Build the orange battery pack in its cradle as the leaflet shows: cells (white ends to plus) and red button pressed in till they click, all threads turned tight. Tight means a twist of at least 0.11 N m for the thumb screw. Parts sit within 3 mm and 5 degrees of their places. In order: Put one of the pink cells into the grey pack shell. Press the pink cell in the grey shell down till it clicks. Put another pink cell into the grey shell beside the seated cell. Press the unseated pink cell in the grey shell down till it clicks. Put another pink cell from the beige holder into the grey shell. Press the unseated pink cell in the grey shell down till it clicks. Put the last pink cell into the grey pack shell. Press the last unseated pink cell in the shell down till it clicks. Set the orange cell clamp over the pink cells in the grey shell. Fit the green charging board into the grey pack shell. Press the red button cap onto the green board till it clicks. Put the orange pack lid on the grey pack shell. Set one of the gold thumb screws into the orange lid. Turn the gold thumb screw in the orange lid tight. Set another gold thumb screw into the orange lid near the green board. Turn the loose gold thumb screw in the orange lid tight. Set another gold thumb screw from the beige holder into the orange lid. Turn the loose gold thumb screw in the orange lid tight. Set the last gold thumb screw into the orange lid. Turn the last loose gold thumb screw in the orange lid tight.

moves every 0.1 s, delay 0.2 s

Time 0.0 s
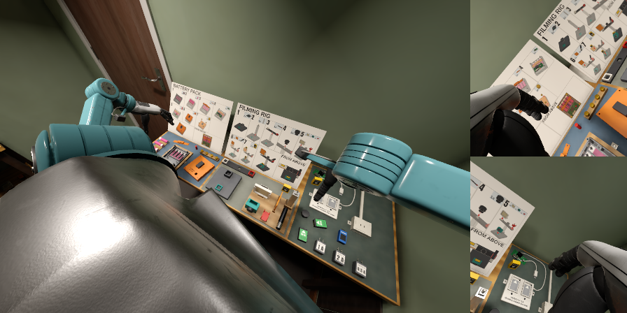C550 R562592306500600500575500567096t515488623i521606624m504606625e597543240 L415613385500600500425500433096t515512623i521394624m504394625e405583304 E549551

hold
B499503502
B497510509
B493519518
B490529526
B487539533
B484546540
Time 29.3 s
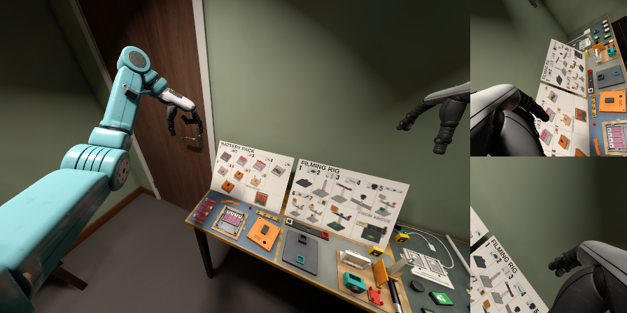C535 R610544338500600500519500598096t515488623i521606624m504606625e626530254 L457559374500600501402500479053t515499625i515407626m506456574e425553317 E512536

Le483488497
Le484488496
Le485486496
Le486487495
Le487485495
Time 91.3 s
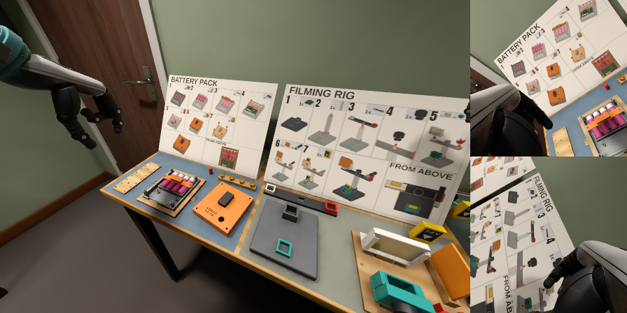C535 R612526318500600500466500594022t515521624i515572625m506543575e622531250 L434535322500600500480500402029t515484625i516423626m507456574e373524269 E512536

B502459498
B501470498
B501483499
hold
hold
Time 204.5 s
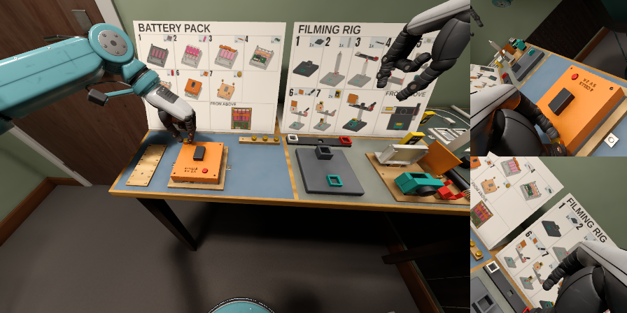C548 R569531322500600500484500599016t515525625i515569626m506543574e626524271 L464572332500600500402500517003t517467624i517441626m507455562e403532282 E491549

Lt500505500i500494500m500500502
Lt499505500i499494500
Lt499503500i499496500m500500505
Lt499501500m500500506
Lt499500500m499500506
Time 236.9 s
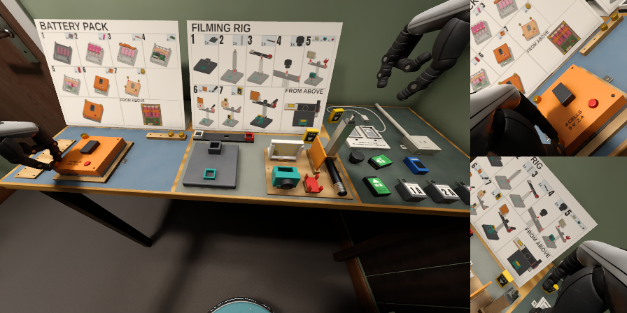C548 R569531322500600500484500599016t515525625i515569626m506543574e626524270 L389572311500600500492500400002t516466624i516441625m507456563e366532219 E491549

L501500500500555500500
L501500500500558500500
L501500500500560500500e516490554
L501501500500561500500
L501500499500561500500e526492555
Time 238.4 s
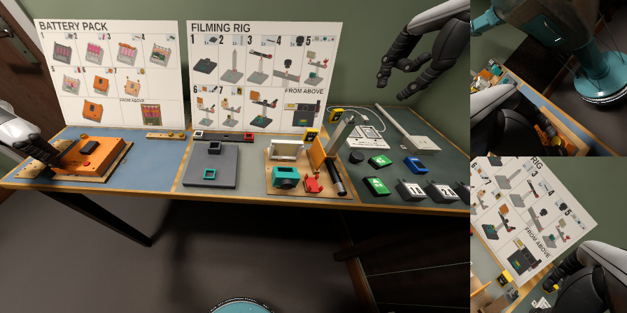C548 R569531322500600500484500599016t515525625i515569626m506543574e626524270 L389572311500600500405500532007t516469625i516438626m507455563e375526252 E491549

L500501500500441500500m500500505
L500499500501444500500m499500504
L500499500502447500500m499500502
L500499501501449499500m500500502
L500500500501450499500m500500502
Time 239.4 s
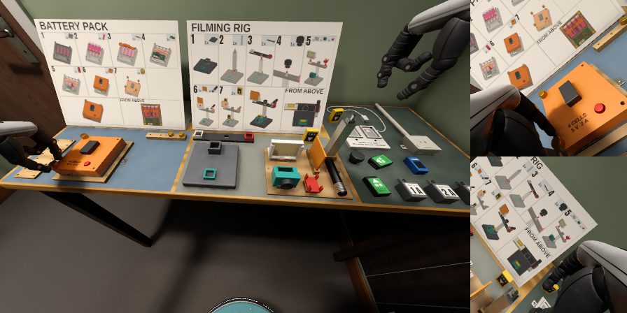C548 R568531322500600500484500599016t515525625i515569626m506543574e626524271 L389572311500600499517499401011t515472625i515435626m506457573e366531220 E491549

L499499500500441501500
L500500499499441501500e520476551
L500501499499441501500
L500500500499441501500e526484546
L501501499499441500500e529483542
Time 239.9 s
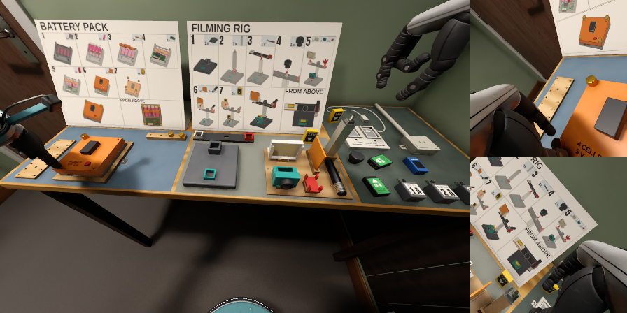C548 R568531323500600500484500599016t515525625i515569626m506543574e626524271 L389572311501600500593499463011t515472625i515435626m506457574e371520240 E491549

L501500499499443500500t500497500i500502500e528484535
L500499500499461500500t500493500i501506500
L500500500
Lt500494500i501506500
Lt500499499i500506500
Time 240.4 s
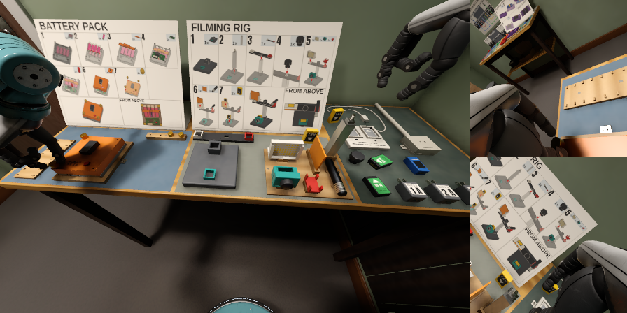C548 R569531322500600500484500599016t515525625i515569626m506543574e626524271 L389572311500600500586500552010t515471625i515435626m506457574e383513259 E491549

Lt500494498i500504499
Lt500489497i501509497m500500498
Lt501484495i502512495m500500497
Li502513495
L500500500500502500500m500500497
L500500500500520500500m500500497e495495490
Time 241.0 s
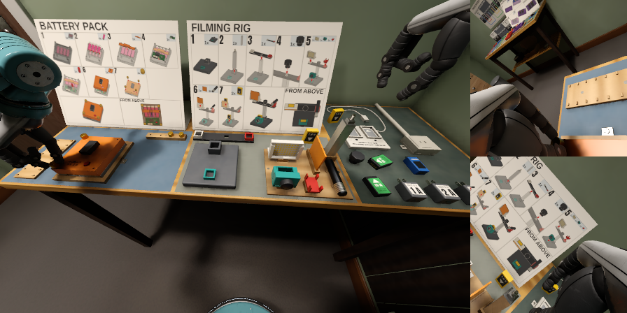C548 R569531322500600500484500599016t515525625i515569626m506543574e626524271 L389572311501600500582500557003t515466625i516441626m506456573e384513260 E491549

L499500500500543500500m500500497
L499500500500556500500t501488496i502512496m500500497
L500500500500559500500t500486495i502513495m500500497e474507457
L500501500500560500500m500500497e471520451
L501501500501561499500m500500497
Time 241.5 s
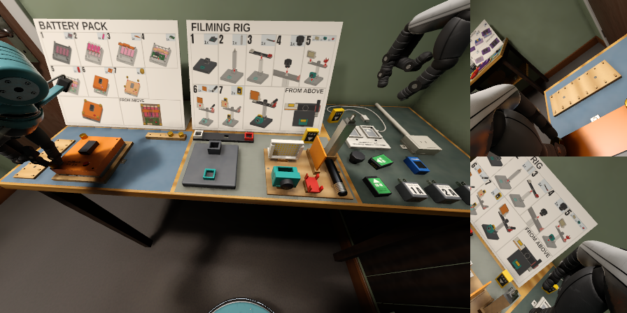C548 R569531322500600500484500599016t515525625i515569626m506543574e626524271 L388572311500600499598500520002t516466625i516441626m506456569e378512251 E491549

L500500500500560499500m500500497
L500500500500560500500
L500500500501558500500
L499500500501555499500t501487496m500499499
L499500501501552499500
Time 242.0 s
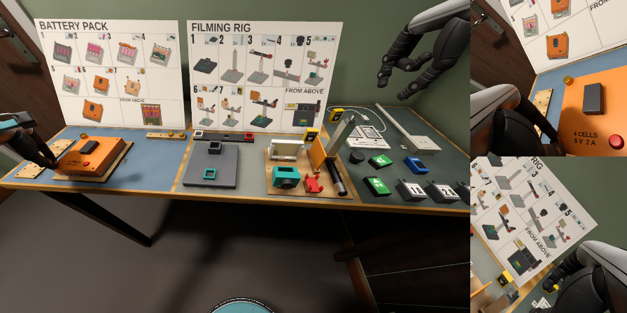C548 R569531322500600500484500599016t515525625i515569626m506543574e626524271 L389572311500600498554499416002t515465624i516441625m507456564e367526226 E491549

L500500501501551499500
L500500501500551500500
L500500500500551500500
L500500500500552500500
L500501500500555500500e507488538
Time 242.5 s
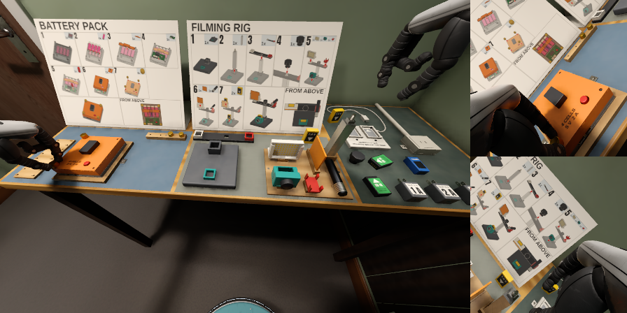C548 R569531322500600500484500599016t515525625i515569626m506543574e626524271 L389572311500600500472500404003t516466624i516441625m507455563e366531220 E491549

L500501500500558500500
L500500500500560500500e517487554
L501500500499561500500
L501500500499561501500
L501501499499559501500t499488496i502511496e529493549
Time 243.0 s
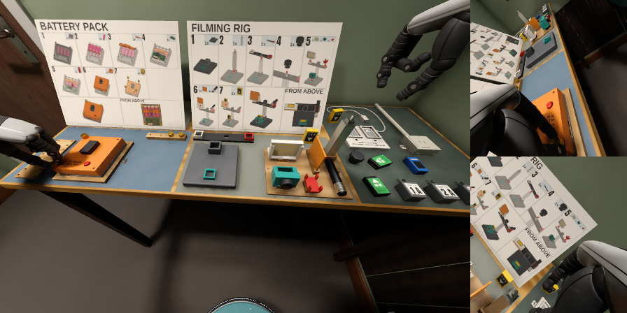C548 R569531322500600500484500599016t515525625i515569626m506543574e626524271 L389572311500600501402500481003t516466624i516441625m507455563e370526240 E491549

L501500499499540501500t500495499i501505499
L500500500499516501500t500501500i500499500
L500500500499497501500i500498500
L500500500499487501500t499501500i499498500
L500500500500471501500t499502500i499498500
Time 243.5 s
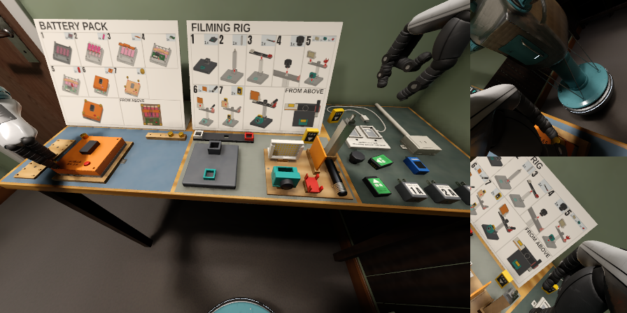C548 R569531322500600500484500599016t515525625i515569626m506543574e626524271 L389572311501600501417500556004t517467625i516441625m507455563e380524259 E491549

L500500500500454501500t500504500i500496500e478500461
L499499499500444500500i500497500
L499499499500442499500t500502500m500501503
L499500500501441499500t499501500m500502504
L500500501501441500500i500499500m500501508
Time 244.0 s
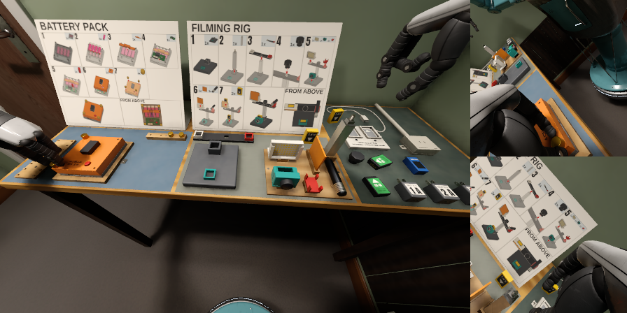C548 R568531323500600500484500599016t515525625i515569626m506543574e626524271 L389572311499600500400499499011t516471625i516436625m507455563e372525246 E491549

L500499500501444500500
L500499500501447500500
L500500500501449499500m500500502
L500500500501450499500m500500502
L500499500501451500500
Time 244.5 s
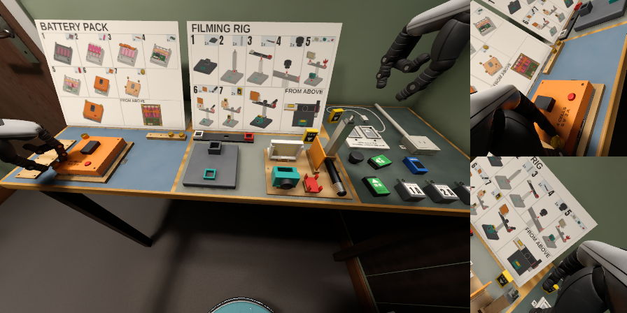C548 R569531323500600500484500599016t515525625i515569626m506543574e626524271 L389572311499600499449499414011t516472625i516435625m507456571e366531222 E491549

L500499501500449500500m499500502
Re499500500 L500500501500447500500e503486520
L499500500500445500500
L499499500501443501500e512474542
L500500500500441501500
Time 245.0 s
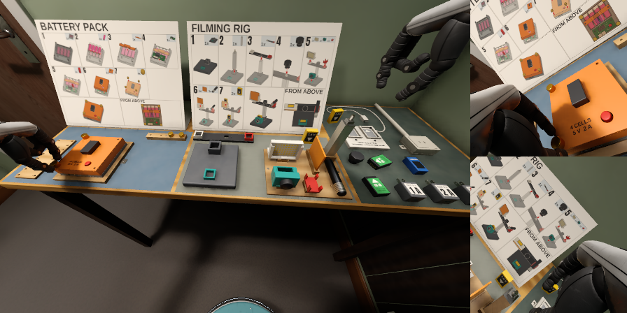C548 R568531323500600500484500599016t515525625i515569626m506543574e626524271 L389572311500600499528499404011t516472625i516435625m506457573e366530223 E491549

L499500500500440501500e522473552
L499501499499441500500
L499500499499441500500e526485546
L501501499499441500500e528485541
L501501499499444500500t500497500i500502500e527486534
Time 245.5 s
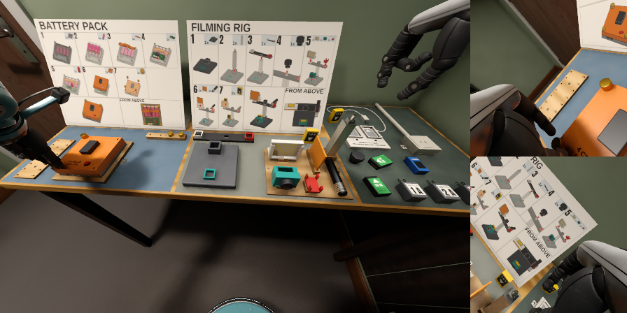C548 R569531322500600500484500599016t515525625i515569626m506543574e626524271 L388572311500600501597500475011t516472625i516435625m506457574e374517245 E491549

L501500500499463501500t500494500i500505500
L500499500
L500499499500499500500t499494500i500505500
Lt499499499i500505500
L500500500t500498499i500502500
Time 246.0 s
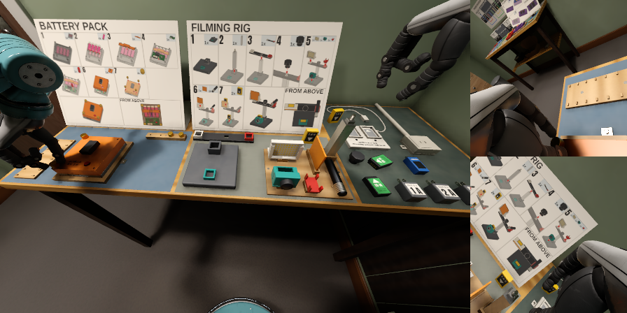C548 R569531322500600500484500599016t515525625i515569626m506543574e626524271 L389572311500600500582500557007t516469625i516437626m506457574e384513260 E491549

Lt500493498i501505498
Lt501487496i502510496m500500497
L500500500500511500500t501484495i502513495
L499500501500534500500e489498483
L499500501500552500500t501486496m500500497
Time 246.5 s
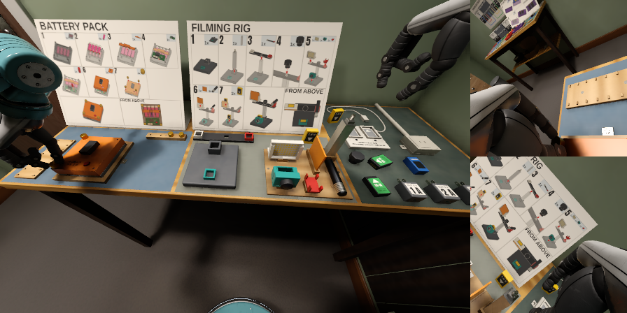C548 R569531322500600500484500599016t515525625i515569626m506543574e626524271 L389572311500600500583500556003t515467625i516441625m506457573e384513259 E491549

L500500501500559500500e476503460
L500500501500560499500m500500497e473514454
L500501501500560499500m500500497e472528451
L500501500500560500500
L500500500500560500500m500500497
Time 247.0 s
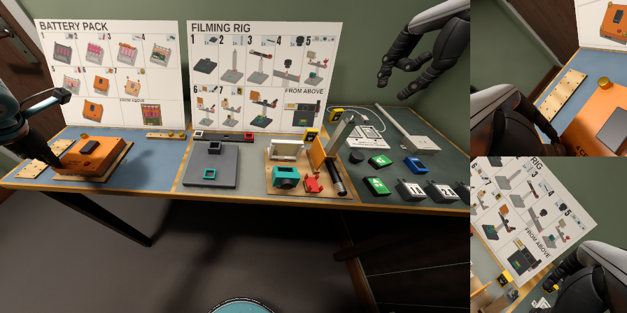C548 R569531322500600500484500599016t515525625i515569626m506543574e626524271 L389572311500600499593499464002t515466624i516441625m506456569e374514243 E491549

L500500500500559500500
L500501500500556499500m500500497
L500501500501553499500
L500501500501551499500
L500501500500550500500m500499498
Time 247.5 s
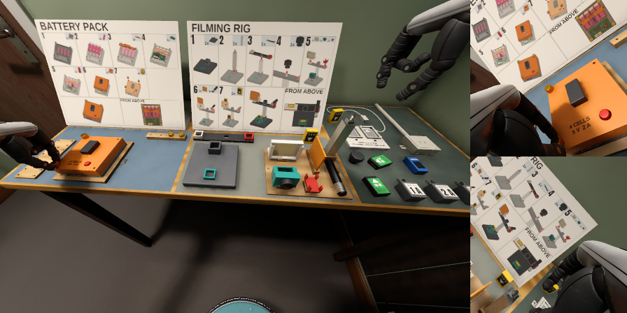C548 R569531323500600500484500599016t515525625i515569626m506543574e626524271 L389572311500600499515499401002t515466624i516441625m506456565e366530221 E491549

L500500500500551500500
L500500500500552500500
L501501500500554500500
L501501500500557500500
L501501500500560500500
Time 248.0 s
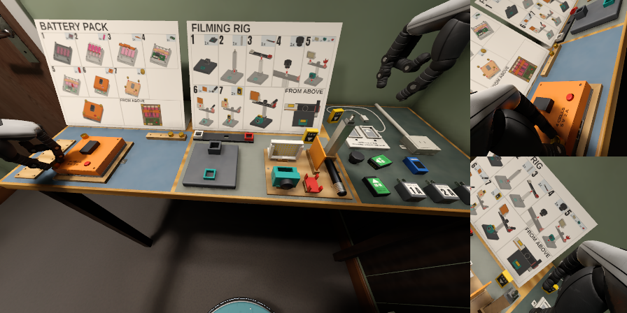C548 R569531322500600500484500599016t515525625i515569626m506543574e626524271 L389572311500600499438500422003t516466624i516441625m506455562e366530224 E491549

L501501500500561500500
L501501499500561500500e525491556
L501501499500561501500
L501500499499549501500t500493498i501507498
L501500500499525501500t500499500i500501500
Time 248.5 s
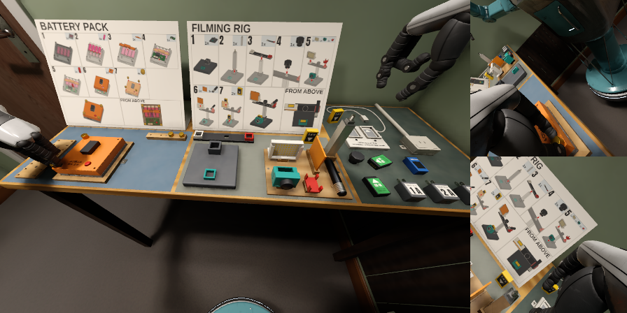C548 R568531323500600500484500599016t515525625i515569626m506543574e626524271 L389572311501600501401501517003t516466624i516441625m506455562e374527250 E491549

L500500500499503501500t499500500i500499500
L500500499499491501500t499501500i500498500e497495494
L500501500500479501500t500501500i500497500
L500500500500463501500t500502499i500497500
L499500499500451500500t500503499i499497500
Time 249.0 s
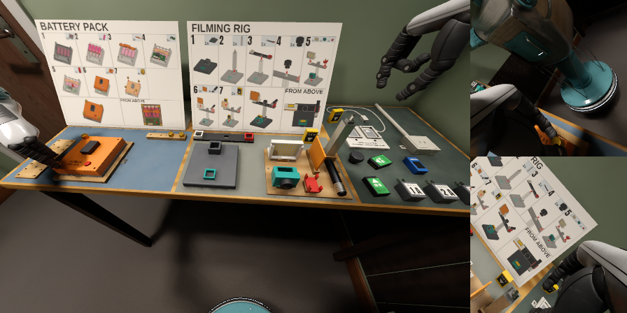C548 R569531322500600500484500599016t515525625i515569626m506543574e626524271 L389572311501600500413501549006t516469625i516439625m506455562e380525259 E491549

L499500500500447500500t500503499
L499500501500447500500m500500502e481503450
L500499501501446500500t500501500i500499500
L500500499501446500500i500499500
L499501500501446500500m500501507
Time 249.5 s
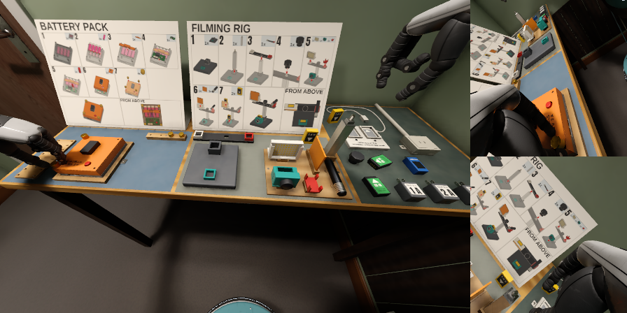C548 R568531323500600500484500599016t515525625i515569626m506543574e626524271 L389573311499600499404499473011t516472624i515436625m506455562e370527239 E491549

L499500501501448500500m500501505
L500500500501450500500
L500500500501456499500m500500502
L500500501501474499500m500500502
Lm500500502
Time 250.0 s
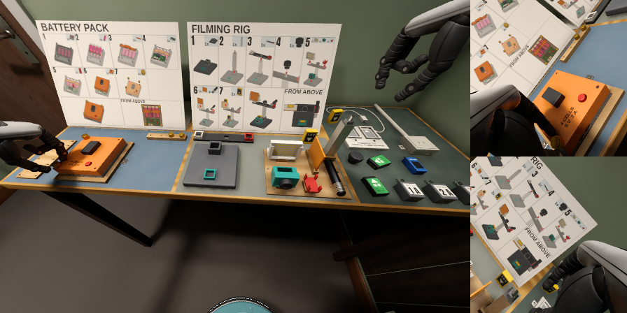C548 R568532323500600500484500599016t515525625i515569626m506543574e626524271 L389573312499600499474499403011t516472624i515435625m506456569e366532220 E491549

Lm500500502
L500500500500500500500m500500502
Lm500500502
Li500501500m500500503
Lt499496500i500505500
L499499500
Lt500496500i501505500
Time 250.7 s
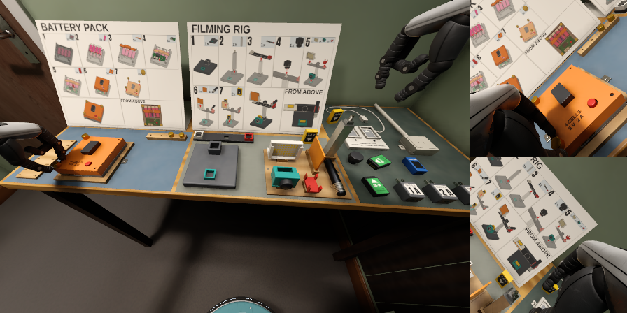C548 R568532323500600500484500599016t515525625i515569626m506543574e626524271 L389573312500600500489500401011t516472624i515435625m506457573e366533219 E491549

Lt500496500i501505500
Lt500501500i500505500
Lt500498499i500502499
Lt501487496i502512495m500500498
Lt503475491i504522490m500500497
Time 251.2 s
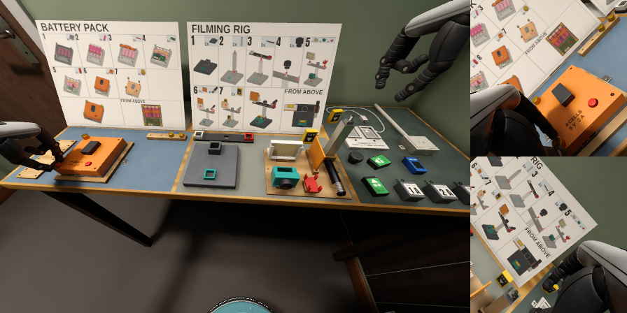C548 R568532323500600500484500599016t515525625i515569626m506543574e626524271 L389573312500600500489500401005t515469624i516441626m506457574e366533219 E491549

Lt503470488i505527487
Lt503472488m500500497
Lt504472488m500500497
L500500500m500500497
Lm500500497
Lm500500497
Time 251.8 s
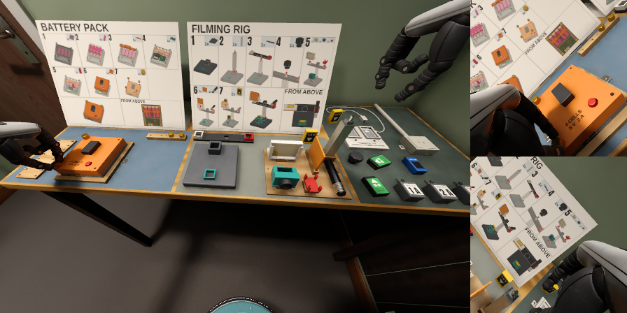C548 R568532323500600500484500599016t515525625i515569626m506543574e626524271 L389573312500600500489500401002t514466624i517443625m506457569e366533219 E491549

L500500500500504500500
L500500500500510500500m500500497
L500500500500515500500
L500500500500518500500
L501500500500519500500t505473488m500499498
L501500500500519500500
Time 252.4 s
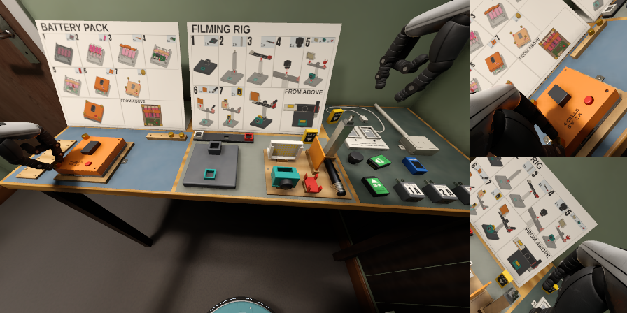C548 R568532323500600500484500599016t515525625i515569626m506543574e626524271 L389573312500600500479500402002t515466624i517442625m506456565e366533219 E491549

L501500500500519500500
L501500500500519500500
L501500500500519500500
L501500500500519500500
L501500500500514500500
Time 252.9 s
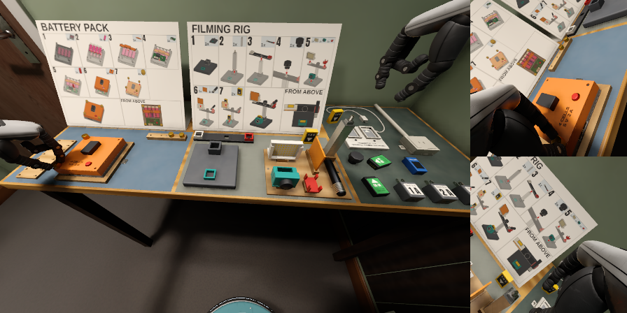C548 R568532323500600500484500599016t515525625i515569626m506543574e626524271 L389573312500600500445500417002t517466624i516442625m507455563e366532223 E491549

Re499500500 Le501494504
Lt501473489
hold
hold
hold
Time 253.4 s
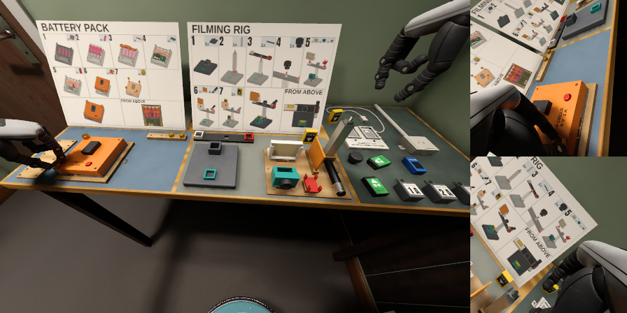C548 R568532323500600500484500599016t515525625i515569626m506543574e626524271 L389573312500600500430500429002t518466624i516442625m507455563e367530226 E491549

L501500500500507500500
L501500500500514500500
L501500499499517500500
L501500499499518500500
L501500499500518500500t500473488i505527486m500499500
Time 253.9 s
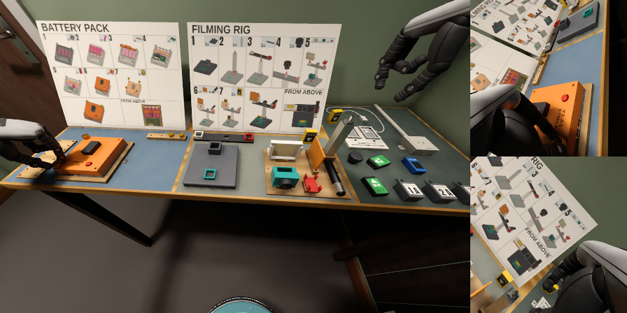C548 R568532323500600500484500599016t515525625i515569626m506543574e626524271 L389573312500600501423500436002t518466624i516442625m507455563e367530228 E491549

L501500500500516500500
L501500500500510500500
hold
hold
L501500499500507501500e501495507
